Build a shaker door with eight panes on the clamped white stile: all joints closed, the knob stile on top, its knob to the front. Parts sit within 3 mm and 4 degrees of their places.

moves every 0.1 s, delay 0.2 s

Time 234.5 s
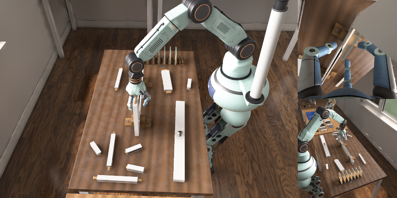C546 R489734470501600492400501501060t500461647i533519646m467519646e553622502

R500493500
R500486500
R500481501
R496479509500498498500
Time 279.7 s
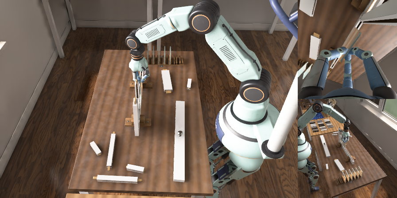C546 R490726499503600499400503503000t500490646i505505645m495505646e555617472

hold
R501501501500500501500
hold
hold
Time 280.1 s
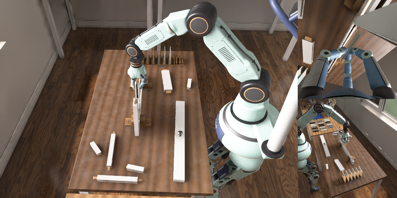C546 R489731497501600499400501503000t500490646i505505645m495505646e554618472

hold
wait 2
R500498499499499499500
R500497497497499498500
R500498497497499498500
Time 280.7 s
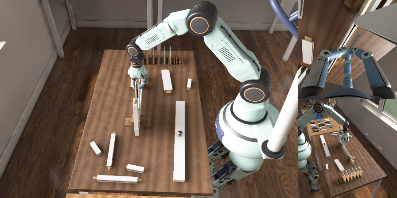C546 R489731497501600499400501503000t500490646i505505645m495505646e554618472

R500502499
R500504499
R500505499
R500503498
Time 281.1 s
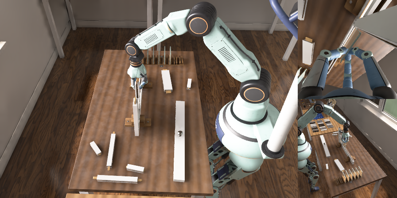C546 R489731496503600496400503502000t500490646i505505645m495505646e553619473

R500501497
R500500496
R500500496
R499500497
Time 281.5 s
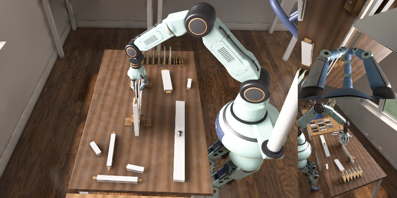C546 R489732495503600496400503502000t500490646i505505645m495505646e553619472

R499501498
R500502499
hold
hold
